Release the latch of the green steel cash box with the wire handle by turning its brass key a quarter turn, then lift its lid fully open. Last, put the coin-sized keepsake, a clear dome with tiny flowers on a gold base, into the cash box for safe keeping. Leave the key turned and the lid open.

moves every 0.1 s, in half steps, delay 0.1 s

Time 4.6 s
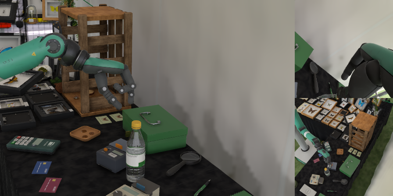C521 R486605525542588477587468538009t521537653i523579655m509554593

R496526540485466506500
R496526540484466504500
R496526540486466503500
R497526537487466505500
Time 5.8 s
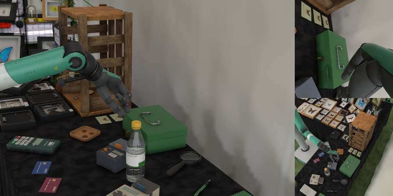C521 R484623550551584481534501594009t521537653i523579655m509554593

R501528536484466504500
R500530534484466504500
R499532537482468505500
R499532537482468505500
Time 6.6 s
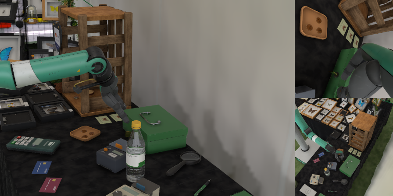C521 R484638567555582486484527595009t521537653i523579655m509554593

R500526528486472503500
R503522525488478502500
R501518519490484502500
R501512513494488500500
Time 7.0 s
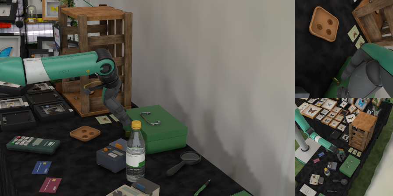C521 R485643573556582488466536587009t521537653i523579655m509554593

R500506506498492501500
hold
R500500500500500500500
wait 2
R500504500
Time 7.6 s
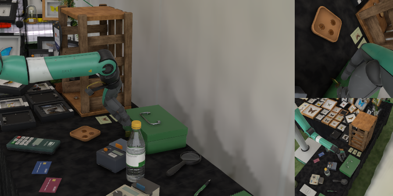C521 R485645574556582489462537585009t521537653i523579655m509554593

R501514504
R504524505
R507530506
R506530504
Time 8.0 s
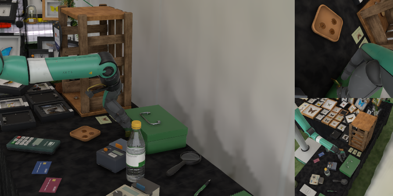C521 R485648575556582489462537585009t521537653i523579655m509554593

R503528501
R500526500
R499522498
R499512498
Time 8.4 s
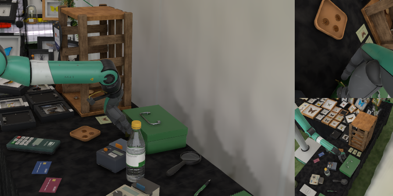C521 R486654575556582489462537585009t521537653i523579655m509554593

hold
R500500500
hold
Rt500501500i500499500
Rt500505500i500494500
hold
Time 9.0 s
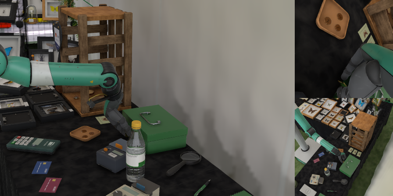C521 R486656575556582489462537585009t521537653i523579655m509554593

Rt500504500i501494500
Rt500504500i501494500
Rt500504500i501494500
Rt500504500i501494500
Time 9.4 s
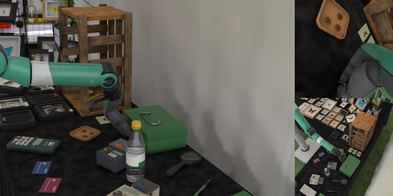C521 R486656575556582489462537585000t521543653i524572655m509554593

Rt500500499
Rt501508497i502491496m500500498
Rt502519493i503481491m500499496
Rt503528489i505473486
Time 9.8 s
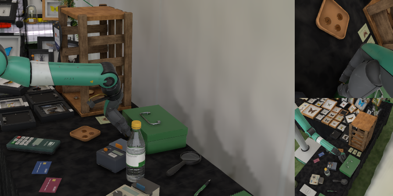C521 R486656575556582489462537585000t521544653i525567656m509554593

Rm500500496
Ri505474488m500500496
R498498501496498500500m500500496
R498498501493496498500m500500496
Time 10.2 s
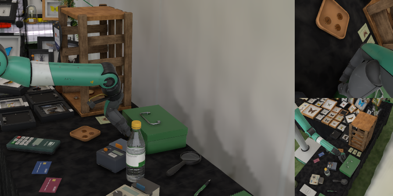C521 R486656575556582490462537585000t522546652i525566654m509554588

R499500503488496496500m500500496
R499500503481494495500
R497500503476492492500m500500496
R497502503471488492500
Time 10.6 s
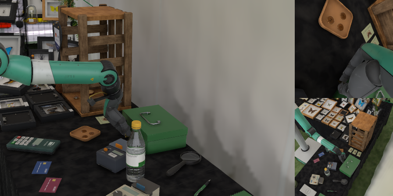C521 R486656575559579485460545580000t522547652i525566654m509554583

R497502503469486493500
R497502503467486493500m500501498
R497502503468484495500
R497502503467484498500
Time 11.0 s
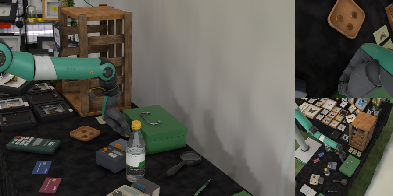C521 R486656575565571474456563564000t522547652i525566655m509554580

R497502503467484498500
R499502503467482498500
R498500501470482499500
R498500501470484501500
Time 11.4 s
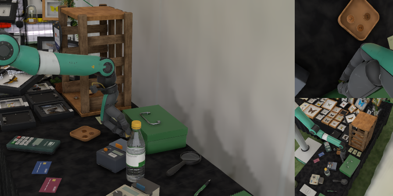C521 R486656576571562467451577541000t523547652i525567655m509555579

R499500503473486502500
R499500503477488502500t499524490i505472487m500501500
R498498501484490502500
R498498501488492502500
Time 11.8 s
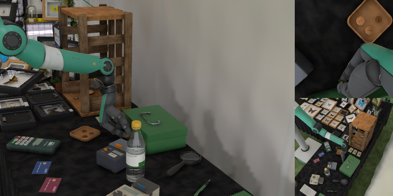C521 R486657576574556463448583519000t524547652i525567655m509555579

R498498501492496501500
hold
hold
hold
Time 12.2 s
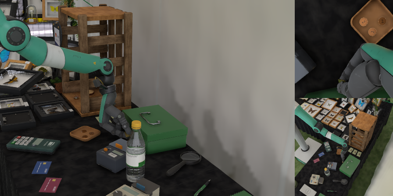C521 R486657576575554463447584513000t525547652i525567655m509556579

Rt498523491i505473487
Rt499511496i502486495
Rt500499500i501500500
R497496503501502502500i501501500
R497494503504504500500t500498500i500501500
R496492501506504500500t500498500i500501500
R496494501508506499500t500497500i500502499
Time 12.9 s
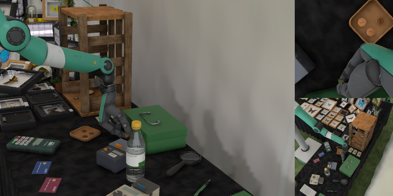C521 R485656576575555462447583515000t525545652i525571656m509556579

R498492505512510498500t498492501i498510499m500499506
R494490507516512498500i498510499m500498509
R495484508521514498500t497495501i498507500m500499508
R496480506523518500500i500501500m500501505
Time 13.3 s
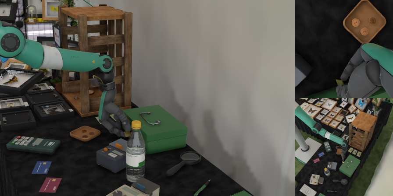C521 R484654577573558463449582527007t524539653i524578655m509554584

R501472504525520499500i500499500m500501504
R506468498525518497500
R508472493522514496500m500500503
R512476491516512498500
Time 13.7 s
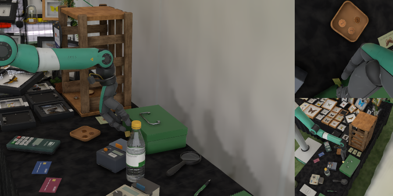C521 R484649578568564464455575548010t522537653i523580655m509555590

R514484486508508499500m500500502
R515494483
R508500488502500499500
hold
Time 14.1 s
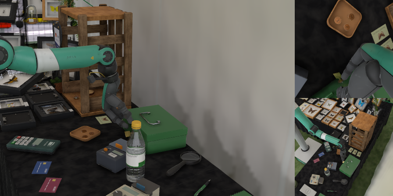C521 R487645575567566465459571557010t522537653i523580655m509555592

hold
R500500500
hold
R500508500
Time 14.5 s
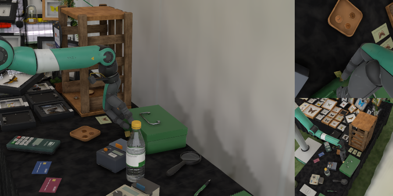C521 R487645575567566466459571557010t522537653i523580655m509555593

R498516501
R498518501498498501500
R499516503
R498516501500500500500
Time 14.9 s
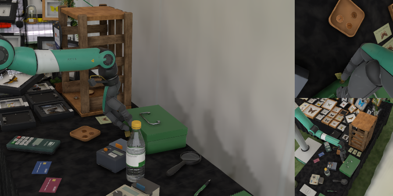C521 R487648575567566466458571556008t522537653i524577654m509555593

R497520499
R497522497i499508502
R497524493i498511503
R496522491i498515504
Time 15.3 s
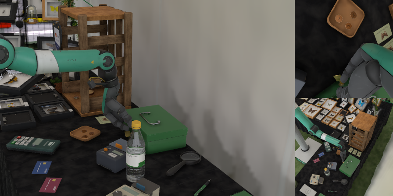C521 R487650576567566466459571557005t522537654i525569652m509555593

Ri497518505
Ri497522505
Ri496524506
Ri496526505
Ri496529505
Ri496531505
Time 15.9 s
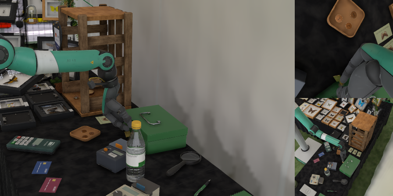C521 R487650576567566466459571557004t522537653i525568652m509555593

Ri496533505
Ri496533504
Ri496530502
hold
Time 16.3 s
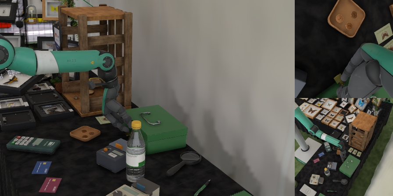C521 R487650576567566466459571557008t522537653i524576655m509555593

R496510495i496530502
R497498497i496530502
R496486500
R494478502
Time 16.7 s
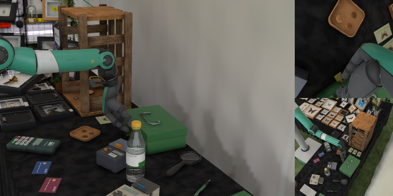C521 R487648575567566466459571557014t522537653i522588656m509555593

R502478493503500497500i501493500
R505484481508502493500i503478499
R512496463514502486500i503477499
R514504452518502480500i502486498
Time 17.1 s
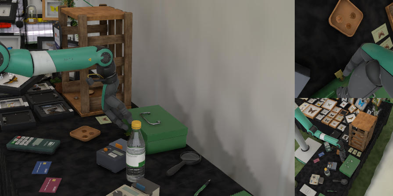C521 R487644573569565468461570560014t522537653i522589656m509555593

R514508443522504479500
R516508440521504477500
R516510442521502477500
R517514449518502480500
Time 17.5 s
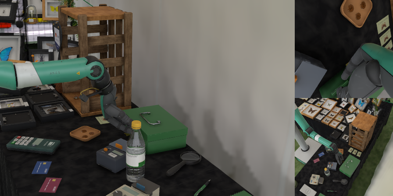C521 R491646561578558476474565572010t522537653i523579655m509555593

R522520462512502487500
R524526478
R522520491
R520506503
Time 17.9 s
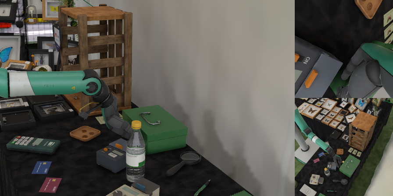C521 R496651554582553480479561577010t522537653i523579655m509555593

R516492507
R508482505
R508470503
R508464503
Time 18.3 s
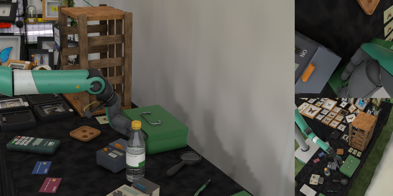C521 R498649555582553480479561576009t522537653i524579655m509555593

R513452506502500499500i499500500
R518440508506498498500i499499500
R523430510507498497500
R528426513506498500500
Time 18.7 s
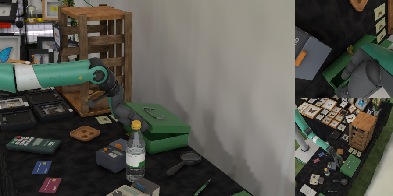C521 R501638556583553482479559578010t522537653i523581655m509555593

R536426514506498500500i500498500
R541430516506498500500
R546436519506500500500
R552440523
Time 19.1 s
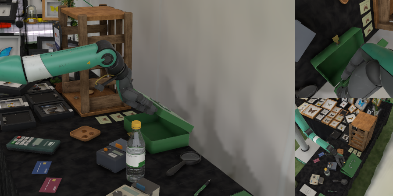C521 R509623559583554485478556580010t522537653i523580655m509555593

R557446525504502499500
R560452528504502499500i500499499
R563462529504502500500
R565468530
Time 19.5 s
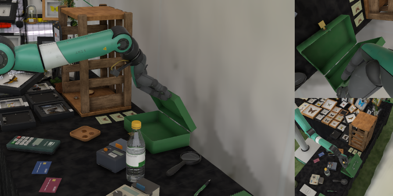C521 R521612565583554486479554582009t522537653i523579655m509555593

R563476529502504499500i499500500
R558484529
R551492527500504500500i500501500
R545496523500504500500
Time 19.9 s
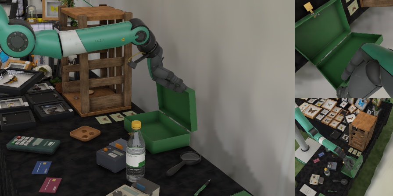C521 R535607571583554484481553583009t522537653i523579655m509555593

R532498517
R521498509498502501500
R492492497
R466486485
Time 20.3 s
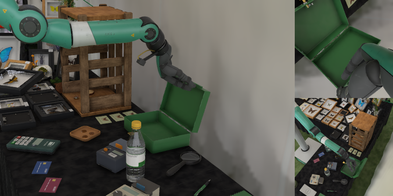C521 R541607575582554481483554583009t522537653i523579654m509555593

R461486483
R473490487
R486496491
R494498496
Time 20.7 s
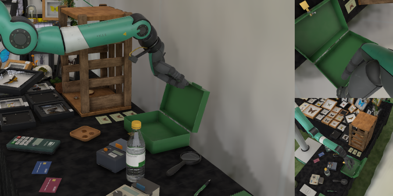C521 R535604572582554482483553583009t522537653i523579654m509555593

hold
hold
hold
Rt514506500i499510502m499501503
Rt546525491i500545498m498508533
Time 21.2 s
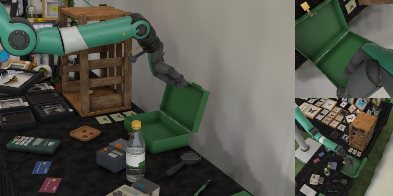C521 R534604571582554482483554583010t522537654i523580655m509555593

Rt561548473i505574484m496557561
Rt548565454i513577470m496621537
Rt508568446i511553469m500624497
Rt489547461i509525480
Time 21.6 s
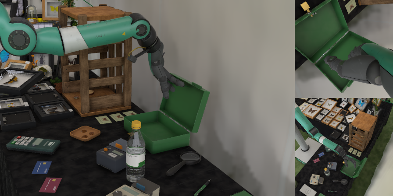C521 R534604571582554482483554583038t590592620i531660636m504641655

Rt490522481i504509491
Rt496504498i503498502m500497502
Rt496491512i503489510m500443529
Rt487482520i503474521m501381509
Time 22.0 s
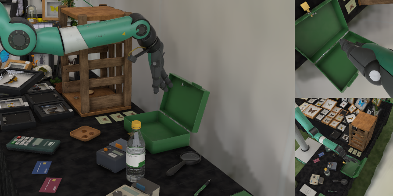C521 R534604571582554482483554583033t578625594i537673624m506683632

Rt475476520i503469521m501375451
Rt474480512i502477514m501422426
Rt480488506
Rt492497499i500493503
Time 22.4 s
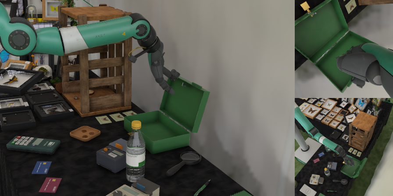C521 R534604571582554482483554583000t550600616i541641647m507549591

Rt497497501m500501494
Ri491495503m500499505
Ri490486504m500501508
Ri491485504m501501508
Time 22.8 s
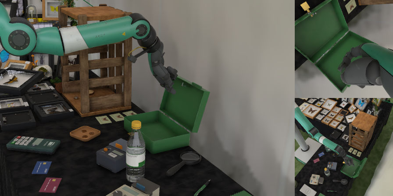C521 R534604571582554482483554583000t544597617i536635650m508549584

Rt500499500i496485504m500502509
Ri499491502m500502509
Rm499502509
Rm499503509
